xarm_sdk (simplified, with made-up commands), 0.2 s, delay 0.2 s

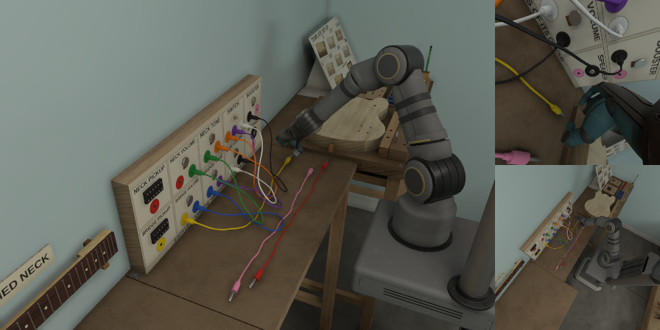R 494 -267 76, -9 -46 -88, 95 -29 6, 24, tips 14 15 91, 13 64 91, 5 37 62. Base. Camera 75 902 797, 38 -76 -53, -90 -43 -2
arm.set_servo_cartesian([493.8, -266.9, 75.7, 176.2, 28.0, 71.1])
arm.set_gripper_position(248)
arm.move_thumb(13.7, 14.5, 90.9)
arm.move_index(13.4, 64.5, 91.2)
arm.move_middle(5.4, 36.8, 62.3)
base.move(0.0, 0.0, 0.0)

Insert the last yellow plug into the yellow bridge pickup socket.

arm.set_servo_cartesian([518.6, -297.8, 56.8, 180.0, 34.4, 87.8])
arm.set_gripper_position(251)
arm.move_thumb(13.7, 14.6, 90.9)
arm.move_index(13.1, 64.2, 91.2)
arm.move_middle(5.4, 37.1, 61.7)
